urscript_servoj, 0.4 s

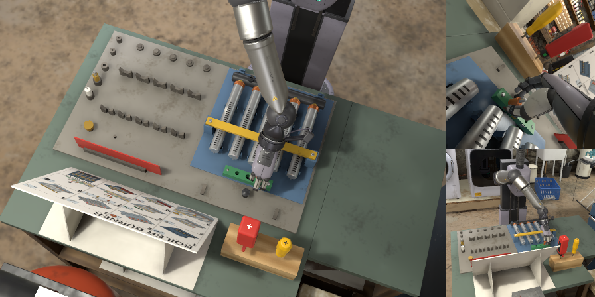R joints 118 -5 31 83 -100 -35 97, 592 34 56, 4 -6 -100, 100 0 4, 28, tips 13 19 105, 20 59 105, 5 60 105, -9 34 55. Torso joints 819. Base. Camera 1070 61 1344, -37 -11 -92, -33 94 3
servoj([2.0660, -0.0848, 0.5426, 1.4537, -1.7374, -0.6034, 1.6970])
rq_move(166)
set_thumb([0.013, 0.019, 0.105])
set_index([0.020, 0.059, 0.105])
set_middle([0.005, 0.060, 0.105])
set_ring([-0.009, 0.034, 0.055])
set_torso([0.819])
set_base([0.000, 0.000, 0.0000])

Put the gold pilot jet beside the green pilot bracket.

servoj([2.2047, 0.0175, 0.5815, 1.5664, -1.6612, -0.6329, 1.5935])
rq_move(161)
set_thumb([0.012, 0.018, 0.105])
set_index([0.020, 0.060, 0.105])
set_middle([0.005, 0.061, 0.105])
